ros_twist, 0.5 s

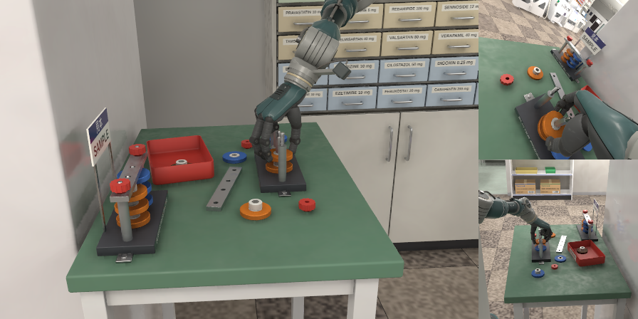R 487 1 57, -1 -1 -100, 80 59 -1, 48, tips 15 14 124, 24 77 125, 6 77 125, -10 43 56, -22 42 51. Camera 452 920 406, 12 -92 -37, -99 -12 -3

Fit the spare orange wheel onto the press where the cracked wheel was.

twist: {linear: {x: 0.000, y: 0.000, z: -0.004}, angular: {x: 0.00, y: 0.00, z: 0.00}}
gripper: {position: 0.054}
thumb: {thumb_x: -0.002, thumb_y: -0.046, thumb_z: 0.006}
index: {index_x: 0.002, index_y: 0.025, index_z: 0.004}
middle: {middle_x: -0.001, middle_y: 0.025, middle_z: 0.006}
ring: {ring_x: 0.000, ring_y: 0.000, ring_z: 0.000}
little: {little_x: 0.000, little_y: 0.000, little_z: 0.000}
